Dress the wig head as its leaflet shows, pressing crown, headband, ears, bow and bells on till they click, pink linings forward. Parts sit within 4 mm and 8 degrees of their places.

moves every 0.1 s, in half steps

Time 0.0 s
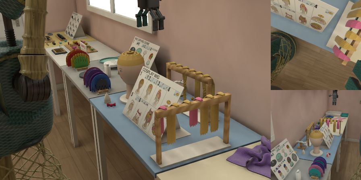C521 R515573617500600500553500415112e398507640

hold
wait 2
Re501492504
hold
Re501482504
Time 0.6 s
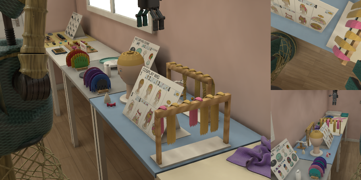C521 R516573617500600500553500415112e398506641

R498502502e502478502
Re502474502
Re504476502
Re504472502
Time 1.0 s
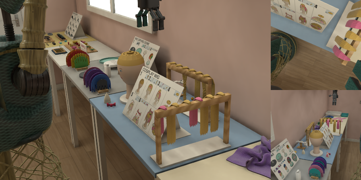C521 R515574617499600500553500415112e399501641

Re506468503
Re505466505
R498500500e507464505
Re508462503
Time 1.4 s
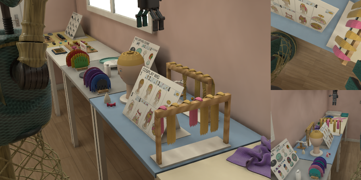C521 R515574617499600500553500415112e400493642

Re508460501
Re510460503
Re510460503
Re512462502
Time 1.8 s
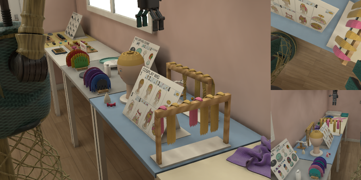C521 R515574617499600500553500415112e402485643

Re512462502
Re512462502
Re512462502
Re512462502
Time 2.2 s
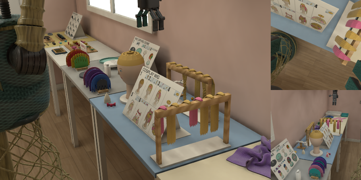C521 R515574617499600500553500415112e405477643

Re514462502
Re514462502
Re514462502
R498498500e514462502
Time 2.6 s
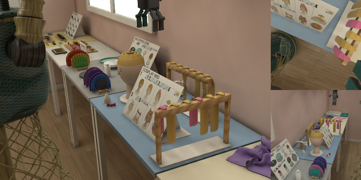C521 R516574617499600500553500415112e409468643

Re516462502
Re518462500
Re516466500
Re514472500
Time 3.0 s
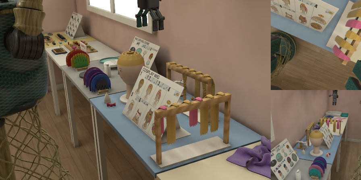C521 R515574617499600500553500415112e412460643

Re510478499
Re508482499
R498496502e506486501
Re504488501
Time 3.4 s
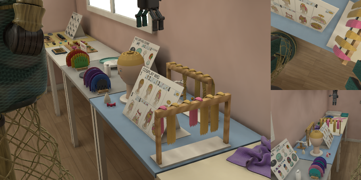C521 R515573617499600500553500415112e414456643

hold
hold
hold
hold
B500500499
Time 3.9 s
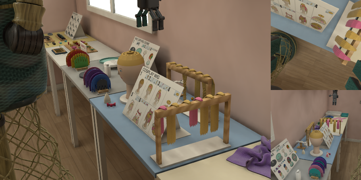C521 R515573617500600500553500415112e415456643

B502500491
B506500475
R500500496 B510500459
B514499446
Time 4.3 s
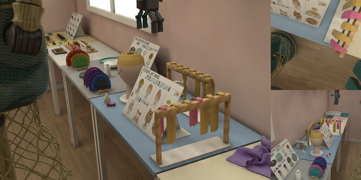C521 R515573603500600500545500411112e416456639

B516499437
R500500498 B516499434
R498498500 B516499435
B514499443
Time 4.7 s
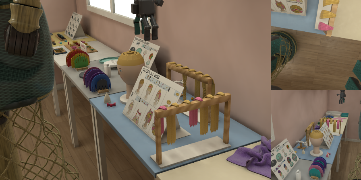C521 R509573572500600500527500404112e420456627

B511499454
B508500470
R499498504 B504500487
R502498508
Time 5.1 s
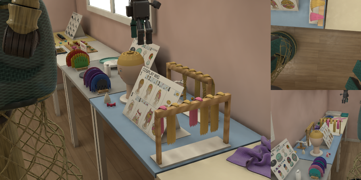C521 R505574561500600501520501402112e420456621

hold
hold
hold
R514488499500494500460
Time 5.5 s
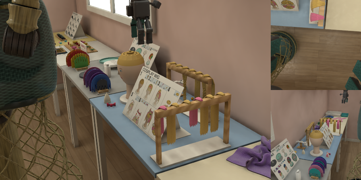C521 R506573562500600500520500402112e420456621

R535476500500486502460
R568482503499472502460
R597500502499460504460
R604526505497452505466e576528456
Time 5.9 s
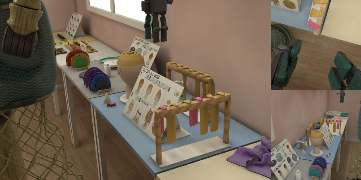C521 R519570562498600499539500408058e428458615

R592550509497448505500e577532462
R568576517497446503500e572534465
R544590521497446503500e563532471
R522582517493450504500e548528487
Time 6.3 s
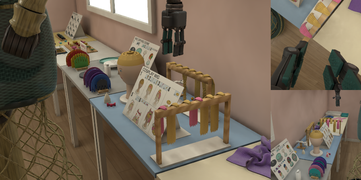C521 R536587565494600494575501434040e444465607

R513568511489454505500
R507568513489452505500
R506578515491450504500
R506586515492446502500
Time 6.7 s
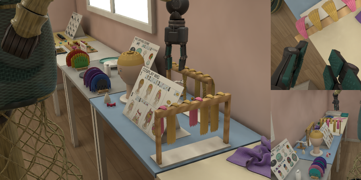C521 R538604568494599484594500465040e452470607

R505590513492440502500
R502582510494438499500
R500574510495438497500e525520486
R498570511495438497500e525520486
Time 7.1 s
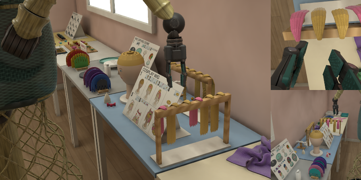C521 R539622570502598479599500511040e459475603

R498568511493442497500e527520482
R500558510496454499500e525520482
R499546504498468499500e520518489
R499526502500484498500e511510493
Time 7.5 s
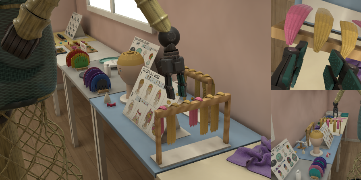C521 R539634571509597478591500541040e464480600

R499506502e503502497
hold
hold
hold
